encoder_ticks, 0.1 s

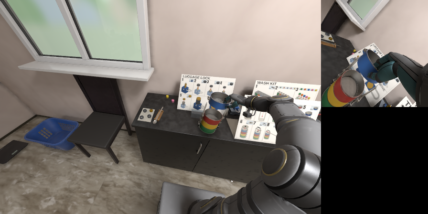R joints 55 10 26 96 58 54 -85, 527 -107 266, 32 20 -93, 82 43 37, 0, tips 14 32 104, 19 44 105, 7 44 103. Torso joints 499. Base. Head 10 42. Camera 22 173 654, 74 13 -66, 17 -98 0
2670,2161,2339,3141,2707,2668,1081,0,14,32,104,19,44,105,7,44,103,499,0,0,2048,2162,2521

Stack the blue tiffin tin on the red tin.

2672,2164,2341,3171,2730,2648,1047,0,13,48,98,18,37,101,5,36,99,499,0,0,2048,2161,2521
